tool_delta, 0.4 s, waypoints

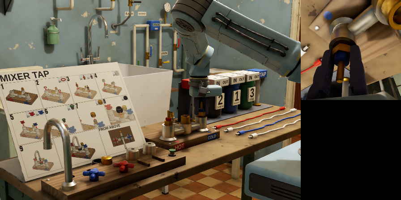R 164 329 1401, 0 100 0, -97 0 -24, 23. Base. Camera 399, 0 20 98, 100 0 0

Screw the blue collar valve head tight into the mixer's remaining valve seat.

R500501500500500500512 B500500500
